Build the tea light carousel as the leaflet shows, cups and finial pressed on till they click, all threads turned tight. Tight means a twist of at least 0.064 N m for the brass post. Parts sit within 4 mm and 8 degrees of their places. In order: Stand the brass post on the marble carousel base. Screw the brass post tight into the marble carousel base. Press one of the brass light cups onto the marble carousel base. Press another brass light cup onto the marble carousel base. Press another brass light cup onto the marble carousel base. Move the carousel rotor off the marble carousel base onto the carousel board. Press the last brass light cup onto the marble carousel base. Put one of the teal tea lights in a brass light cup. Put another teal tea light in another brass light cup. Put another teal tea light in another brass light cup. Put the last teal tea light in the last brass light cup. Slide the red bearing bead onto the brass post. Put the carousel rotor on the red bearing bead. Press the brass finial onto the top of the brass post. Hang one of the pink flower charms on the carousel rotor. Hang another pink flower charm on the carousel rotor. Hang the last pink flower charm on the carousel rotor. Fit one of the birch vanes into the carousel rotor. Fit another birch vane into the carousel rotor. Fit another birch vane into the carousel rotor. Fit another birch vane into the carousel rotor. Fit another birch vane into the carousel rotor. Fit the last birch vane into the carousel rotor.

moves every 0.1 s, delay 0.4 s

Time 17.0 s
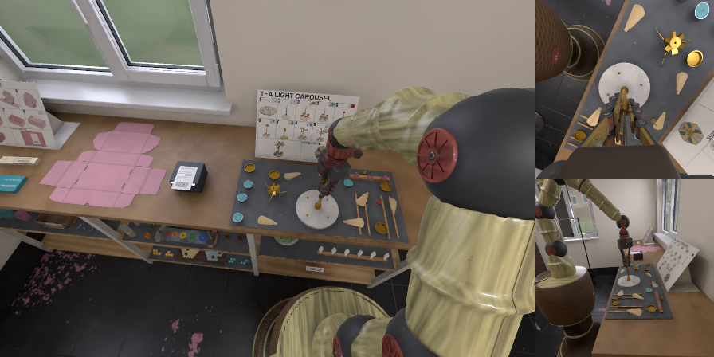C555 R546681360500600500458500591012e545541282

R501498499500550500500
R501498499500564501500
R500498499500564501500
R500498499500564501500
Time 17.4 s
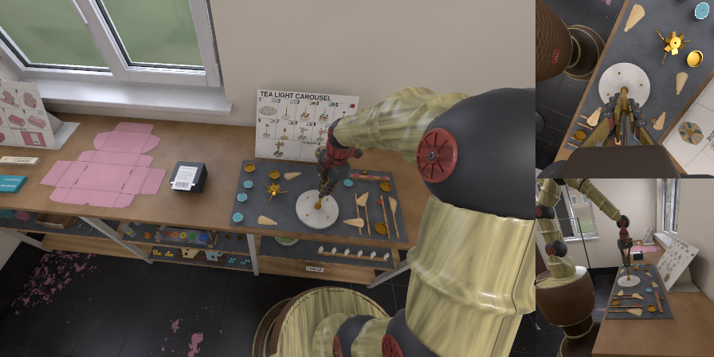C555 R546681360500600500459500591011e545541282

R500498499500564501500
R500498499500565501500
R500498498500565501500
R500498499500565501500
